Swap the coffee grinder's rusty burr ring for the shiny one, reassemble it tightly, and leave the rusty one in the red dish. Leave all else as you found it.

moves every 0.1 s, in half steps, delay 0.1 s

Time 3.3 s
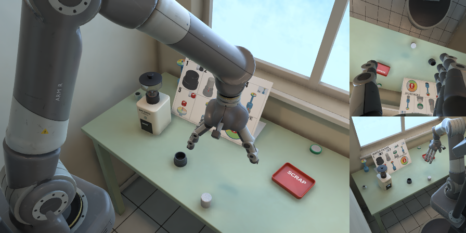C542 R530667394500600500411500546152t500408676i530590678m500590678r470590678e459539360

hold
B504500500
B515500500
B529500500
B541500499
B551500499
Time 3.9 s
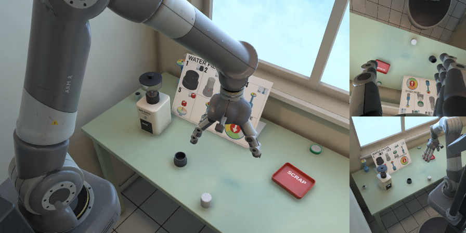C542 R534667402500600500411500546152t500408676i530590678m500590678r470590678e462538366

B556500499
B557500500
B555500500
B549500499
B540500499
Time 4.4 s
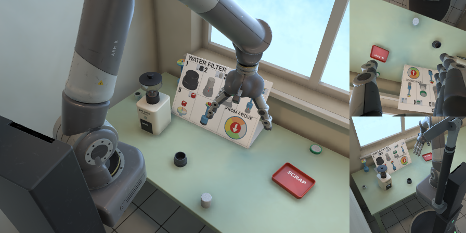C542 R549667429500600500411500546152t500408676i530590678m500590678r470590678e476539393

B527500500
B513500500
hold
hold
hold
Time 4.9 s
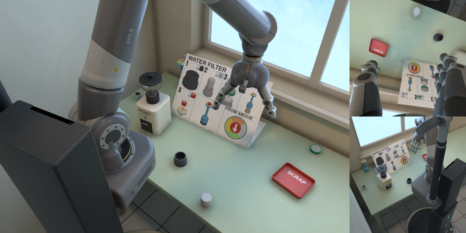C542 R553667438500600500411500546152t500408676i530590678m500590678r470590678e482539404

hold
hold
hold
hold
hold
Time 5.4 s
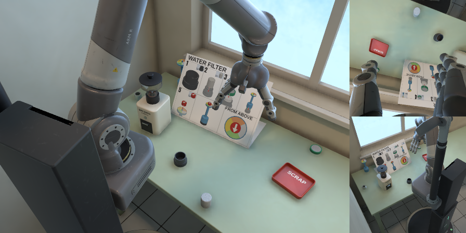C542 R553667438500600500411500546152t500408676i530590678m500590678r470590678e482539404

R484492513500506500500t500505500i500494500m500494500r500494500
R464484528500516500500t500512500i500488500m500488500r500488500
R441484550500526500500
R420490567500534500500t500510499i500490499m500490499r500490499
R409492576500540500500t500508499i500490499m500490499r500490499
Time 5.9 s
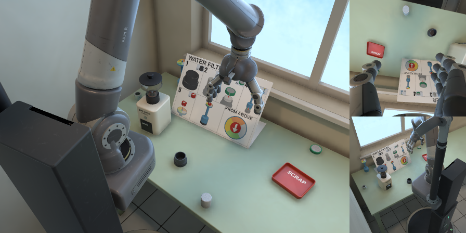C542 R544664446500600500420500559137t500418676i530578679m500578679r470578679e477537404

R403494579500542500500t500507500i500496500m500496500r500496500
R404496581501544502500t500506500i500495500m500495500r500495500
R404500581501544502500t500500501
R406500580501544502500t500507502i500491501m500491501r500491501
R404500581501542502500t500502499i500498500m500498500r500498500
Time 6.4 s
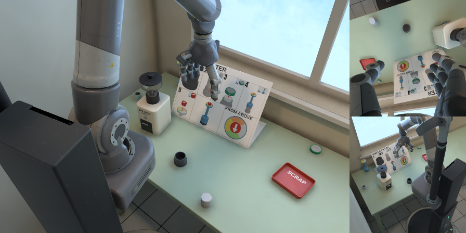C542 R517663469501600500451500587121t500425677i530570678m500570678r470570678e467535407

R402500581501542502500t500504499
R404500581500544500500t500506500i500497500m500497500r500497500
R404500581500544500500t500517501i500491501m500491501r500491501
R403500579503542501500t500500499i500501500m500501500r500501500
R411500576503540501500t500496499
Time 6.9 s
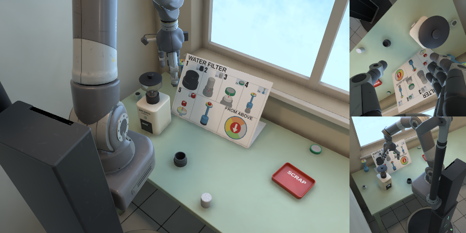C542 R490663491500600499491501600103t500437677i530563679m500563679r470563679e461537415

R420500567501536502500
R439500550501528502500
R461500532503518501500
R482498514503508501500
hold
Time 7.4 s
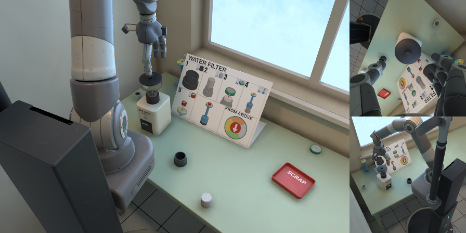C542 R473663506500600500517500598115t500430676i530568678m500568678r470568678e455541425

hold
R502500499500500500500
hold
R500504500
R494522501
R485542500
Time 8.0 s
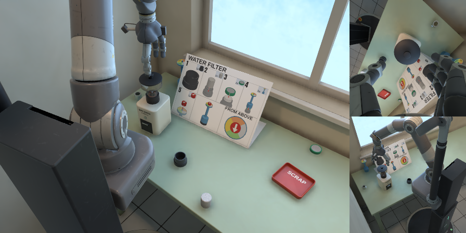C542 R473663506500600500518500598115t500430676i530568678m500568678r470568678e455541425

R486554502e490514528
R489560500
R494560501
R498558501
R500550500
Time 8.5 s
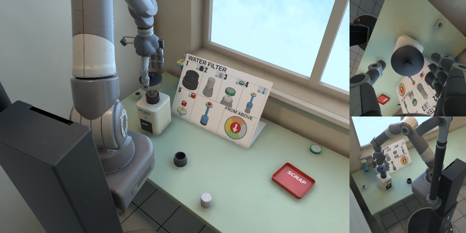C542 R469678506500600500518500598115t500430676i530568678m500568678r470568678e453545433

R501540497
R501520497
R500506500
hold
hold
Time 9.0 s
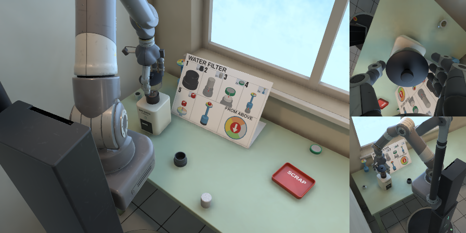C542 R470687506500600500518500598115t500430676i530568678m500568678r470568678e454549438

Rt500507500i500497500m500497500r500497500
Rt500508500i500496500m500496500r500496500
Rt500507500i500496500m500496500r500496500
Rt500502500i500495500m500495500r500495500
Ri500495500m500495500r500495500
hold
Rt500502500i500495500m500495500r500495500
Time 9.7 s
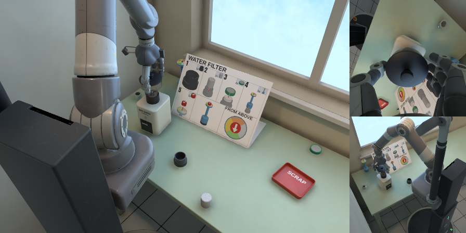C542 R469687507500600500518500598103t500436676i530562678m500562678r470562678e454549437

Rt500503500i500495500m500495500r500495500
Ri500495500m500495500r500495500
Rt500504500i500495500m500495500r500495500
Rt500504500i500495500m500495500r500495500
Rt500504500i500495500m500495500r500495500
Rt500499500i500495500m500501500r500495500
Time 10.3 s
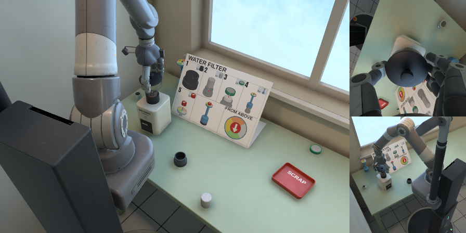C542 R469687507500600500518500598093t500439676i530554678m500555678r470554678e454549437

Ri500495500m500501500r500495500
Ri500495500r500495500
Ri500495500r500495500
Ri500495500r500495500
Ri500495500r500495500
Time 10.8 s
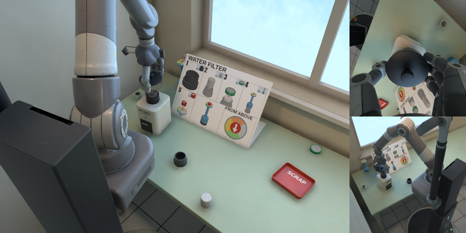C542 R469687507500600500518500598094t500438676i530547678m500555678r470547678e454549437

Rt500503500i500500499r500500499
Rt500515499i500495499m500494499r500495499
Rt500528497i500489498m500487499r500489498
Rt500536495i500483498m500483499r500483498
Rt500533495i500482497m500483499r500482497
R500496500t500534495i500480497m500481499r500480497
R500494500
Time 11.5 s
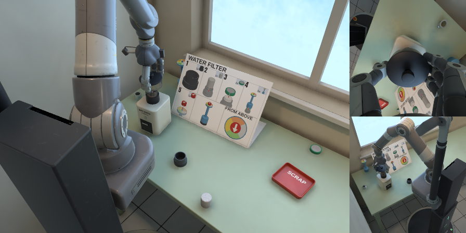C542 R469687507500600500518500598088t500443675i530546678m500554678r470546678e454549438

R500490500
R502482499
R502468499
R500458500
R499470498
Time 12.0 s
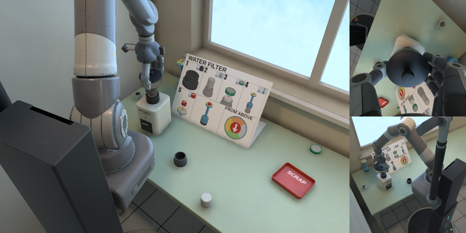C542 R470683507500600500518500598088t500443675i530546678m500554678r470545678e454547435

R499490498i500479497m500481498r500484497
Rr500487498
hold
R500498500
R502498499500502500500
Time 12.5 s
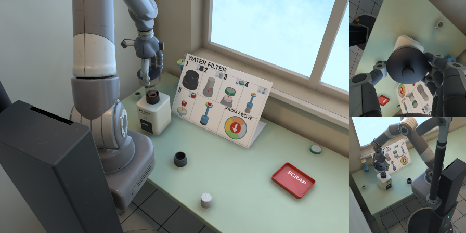C542 R469679506500600500518500598088t500443675i530547678m500554678r470540677e454546433

R510498493500518500500
R522500486500536500500
R537500475500560500500
R549498468500580500500
R557498465500590500500
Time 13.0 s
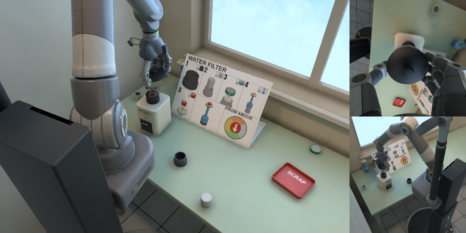C542 R476679502500600500552500586088t500443675i530547678m500554678r470540677e453545432

R558500462500596500500
R558500462500598500500
R560500461500598500500
R560502461500596500500
R560508461500596500500
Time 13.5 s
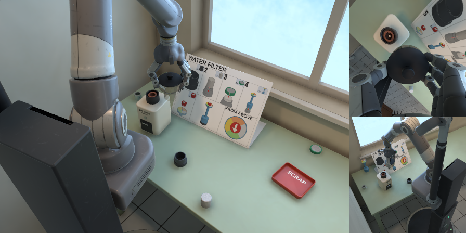C542 R492679492500600500600500508088t500443675i530547678m500554678r470540677e453543430

R558516462499598498500e493512518
R558530462499596498500e494520531
R554556464500592500500
R551582467500584500500
R536602478499556498500
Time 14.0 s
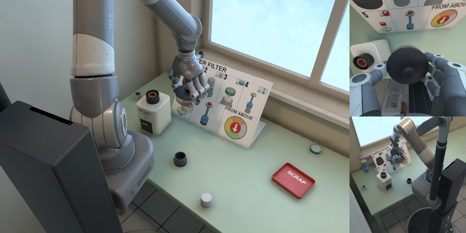C542 R508689481499600500566501425088t500443675i530547678m500554678r470540677e454548437

R518616490499528498500
R505618496
R501612497
R498588501502498499500
R496562502
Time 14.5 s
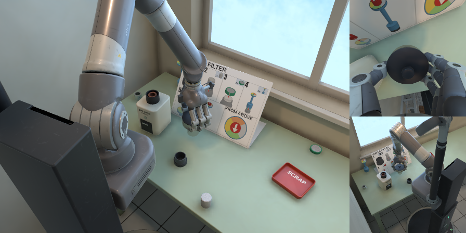C542 R512721478500600499549499413088t500443675i530547678m500554678r470540677e464566455

R496542502
R498528501
R500514500
Ri500477496r500490499
hold
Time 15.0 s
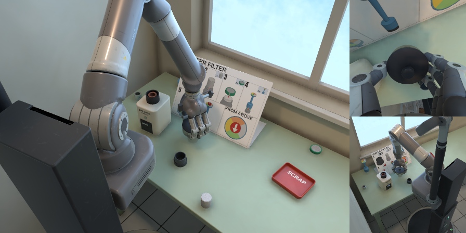C542 R512729479500600500550500413088t500443675i530547678m500554678r470540677e469573459

hold
Rt500529498i500484499m500483499r500496500
Rt500509503i500503503m500497503r500513503
Rt500487505i500537501m500516504r500549500
Rt500472503i500566485m500526502r500568490
R499504498t500466498i500562481m500530498r500564481
Rt500473496i500544478r500542478
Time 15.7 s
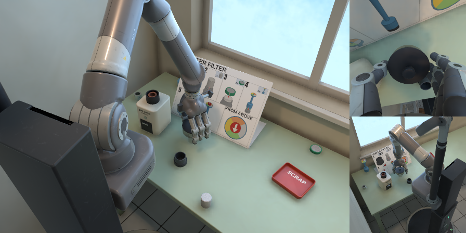C542 R512729479500600500550500413110t500434680i530579680m500568682r470581680e469573459

Rt500486496m500513497
Ri500510492r500511491
Rt500497499
R500488500t500506499m500491500
R500468500t500511500m500488500
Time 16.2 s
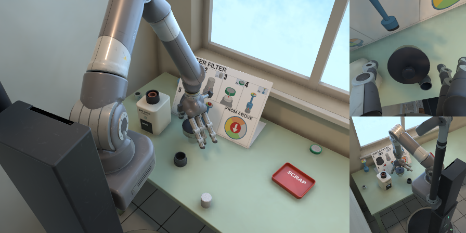C542 R512730479500600500550500413152t500409676i530624658m500591678r470624658e469573459

R498440501500502500500m500489500
R495412504500506500500t500509499m500490499
R478398514500522500500t500508499m500489499
R454400529498544501500t500507499m500489499
R433420542498564501500t500507500m500488500
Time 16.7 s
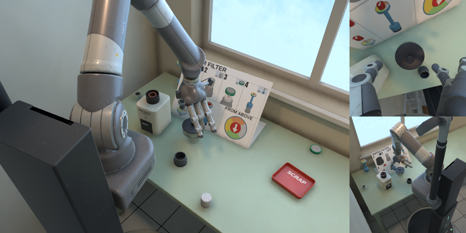C542 R510711480500600501543501410128t500422676i530625657m500573678r470625657e459562452

R420444552498578501500t500507500m500487500
R415462556498586501500t500507500m500487501
R412474558499588498500t500508500m500487500
R410482558500586500500t500509500m500488500
R413490555500584500500t500509500m500495500
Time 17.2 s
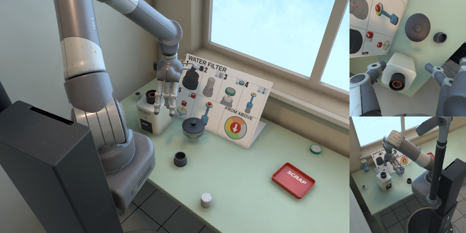C542 R488695494500600500470500405100t500432676i530625657m500555678r470625657e429561448

R423496548500578500500t500509500m500495500
R442498538500558500500t500510500e429548502
R463500525501536502500t500510500e447544503
R483502512501516502500t500510500m500499500
R497500503t500502500i500499501m500493500r500499501
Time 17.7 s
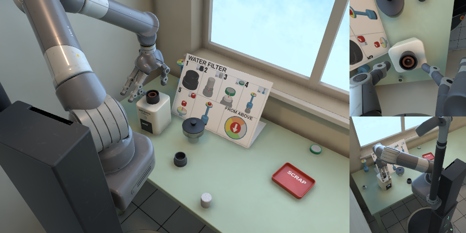C542 R470694506500600500419500441080t500444676i530625657m500547678r470625657e407573449

Rt500510499i500494505m500480497r500494505
Rt500502500i500500501m500497500r500499500
R499504498t500503500i500501499m500506501r500501499
R499514498m500512501e486520508
R502526499e479538516
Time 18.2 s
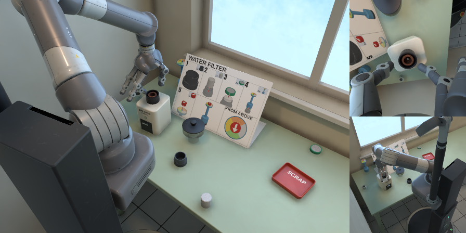C542 R469694506500600500418500442065t500451676i530623658m500539678r470622659e407574449

R500536500e487536516
R502540499m500501500
R504532498
R502522499
R498512501
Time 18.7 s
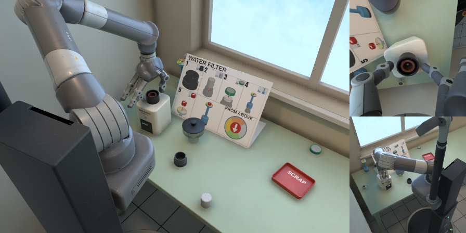C542 R470703506500600500419500442072t500452676i530624657m500546678r470625657e404582453

hold
hold
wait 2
Rt500505500m500495500
hold
Rt500505500m500495500
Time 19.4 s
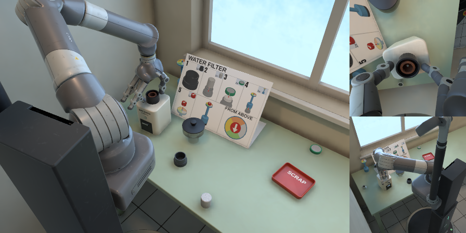C542 R469705506500600500419500442068t500453676i530624657m500545678r470625657e404583454

Rt500505500m500495500
Rt500505500m500495500
Rt500505500m500495500
Rt500505500m500495500
Rt500501500m500499500
Rt500512497i500497503m500481495r500496503
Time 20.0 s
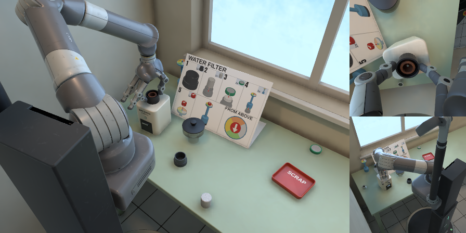C542 R469705506500600500419500442056t500460676i530624657m500538678r470625657e404583453

Rt500524493i500493506m500464488r500493506
R500500500500498500500t500532489m500454481r500493506
R500498500500488500500i500492506r500492506
R500498500500474500500t500532489i500492506m500454481r500492506
R500498500500456500500i500492506r500492506
R500498500500438500500t500531490i500492505r500492505
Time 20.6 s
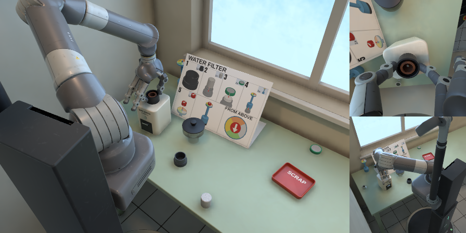C542 R469705506500600500425500434051t500462675i530615665m500536677r470615665e405582454

R499498498500414500500i500492505r500492505
R499498498500398500500i500492505r500492505
R500498500500392500500i500492505r500492505
R499498498500390500500i500492504r500492504
R499498498500390500500
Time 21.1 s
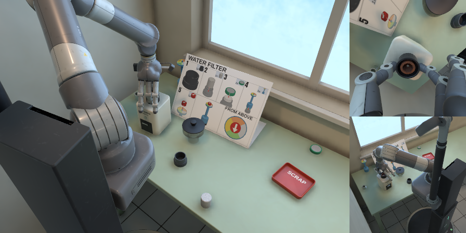C542 R469705506500600500499500400051t500462675i530603672m500536677r470603672e416572453

R502498499501390502500
R502498499501392502500i500496502r500496502
R502498499500392500500
R500498500500392500500
R500498500500392500500
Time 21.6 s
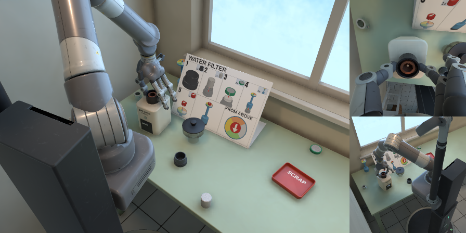C542 R469704506500600500587500452051t500462675i530596676m500536678r470596676e430563451

R502498499501392502500
R502498499501392502500
R500498500500392500500
R500498500500392500500
R500498500498392501500
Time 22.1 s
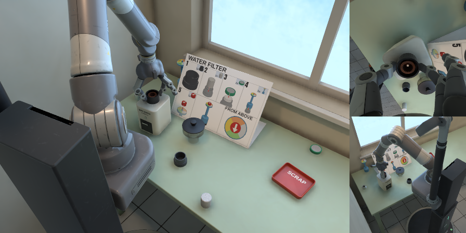C542 R469704506501600500585499553051t500462675i530595677m500536678r470594677e444559449

R502498499498392501500
R502498499501392502500
R500498500501392502500
R500498500500392500500e535498496
R500498500500392500500
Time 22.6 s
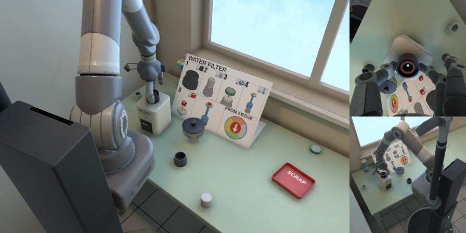C542 R469704506500600500495500600051t500462675i530595677m500536678r470594677e457557447

R500498500498392501500
R500498500498390501500
R500498500500390500500
R500498500500392500500
R500498500500392500500
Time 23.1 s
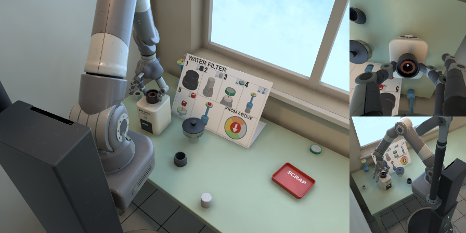C542 R469704506500600500410500543051t500462675i530595677m500536678r470594677e468557445

R500498500500392500500
R500498500500392500500
R500498500500398500500
R500498500500418500500e520504496
R500498500500444500500
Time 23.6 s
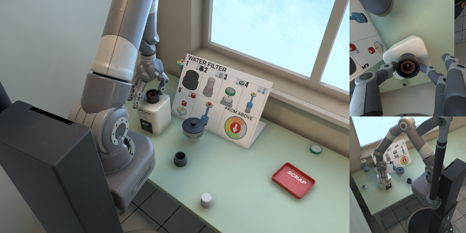C542 R469704506500600500417500444051t500462675i530595677m500536678r470594677e480559443

R500498500500472500500
hold
hold
Rt500522494m500466489
Rt500507499m500489498
Rt500499500m500501500
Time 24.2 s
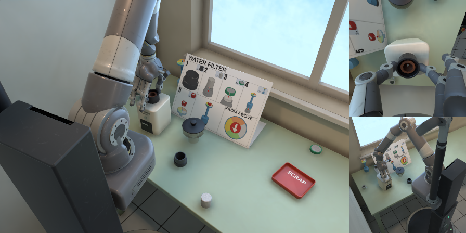C542 R469704506500600500435499424053t500461676i530595677m500537678r470594677e481560443

Rt500498500m500502500
Rt500497500m500503500
Rt500496500i500502499m500503500r500502499
Rt500493500i500516491m500506500r500516491
Rt500495500i500519489m500504500r500517491
Ri500519488r500517490
Ri500516489r500516489
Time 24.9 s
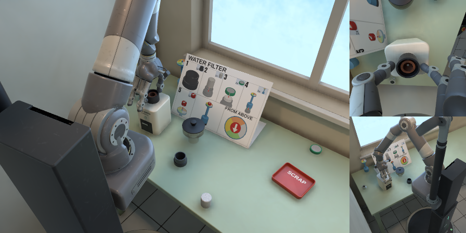C542 R469704506500600500435500424066t500455676i530609669m500544678r470608669e481560443

R499500498500504500500i500512491r500513490
R499500498500524500500i500508493r500510492
R500500500500550500500r500505495
R500500500500576500500i500504496
R500500500500594500500i500503497
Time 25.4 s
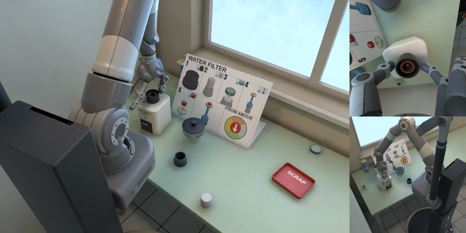C542 R469704506500600500416499445067t500454676i530619662m500544678r470623658e479559443

R502498499499602498500i500503497
R502498499499602498500i500503497r500501499
R500500500500602500500i500503497
R500500500500602500500i500503497
R500500500500602500500
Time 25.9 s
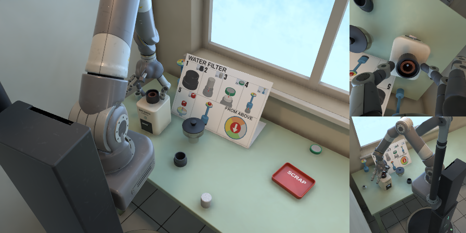C542 R469704506500600500408500540067t500454676i530618663m500544678r470624657e470557445

R500500500500602500500i500503497
R500500500500600500500i500505496
R500498500500600500500
R500500500500602500500i500505496e452500505
R499500498499602498500i500505496
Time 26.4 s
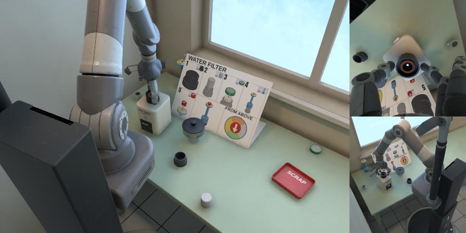C542 R470704506499600500484500599067t500454676i530620661m500544678r470624657e460557446

R499500498499600498500i500504496
R500500500500600500500
R500500500500602500500i500504496
R500500500500602500500i500503497
R500500500500600500500
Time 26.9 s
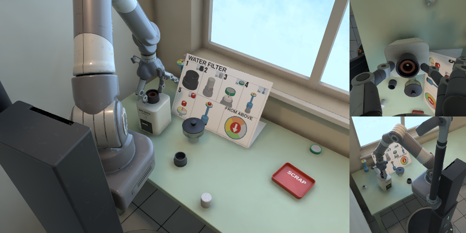C542 R469704506500600500575500566067t500454676i530621661m500544678r470624657e447558448

R500500500500600500500
R500500500499602498500i500503497
R499500498499602498500
R500500500502600499500i500503497
R500500500502600499500i500503497
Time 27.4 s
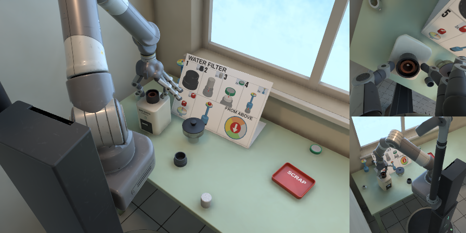C542 R469704506500600500596500473067t500454676i530619662m500544678r470624657e435561450

R502500499500602500500i500503497
R500500500500602500500i500503497
R500502500500602500500i500503497
R500500500500600500500
R500500500500600500500i500505496
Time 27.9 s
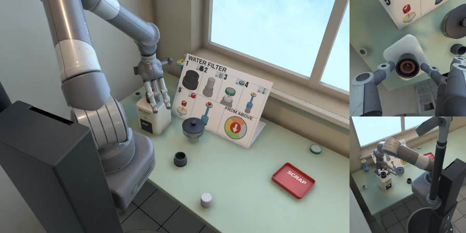C542 R469704506500600500529500404067t500454676i530616664m500544678r470624657e422567451

R500500500500602500500
R500500500500602500500
R500500500498596501500i500505496e450546506
R500502500498578501500i500504496
R500502500500554500500
